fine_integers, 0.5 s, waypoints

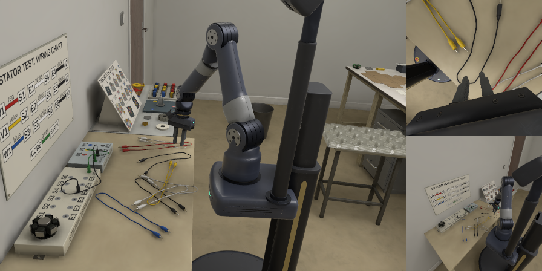R 310 -258 69, 9 10 -99, 91 -42 4, 26. Base. Camera 274 1225 794, -4 -91 -42, -100 2 7
30980,-25797,6885,-26084,-16666,-1981,2577,0,0,0

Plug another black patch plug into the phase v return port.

33038,-25107,7610,-29016,-6350,-3213,2577,6,7,-3
